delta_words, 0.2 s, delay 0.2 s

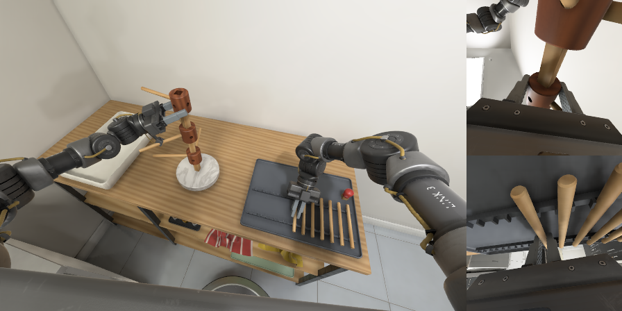R 245 703 285, -23 76 -60, 96 7 -28, 11. L -164 353 498, 93 -28 23, -24 0 97, 57. Base. Camera 727, 0 77 64, 100 0 0

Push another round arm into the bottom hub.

R left 1 up 22 away 2 tipaway 0 close 11 L left 1 down 5 away 1 tipaway 0 close 10 B500500500
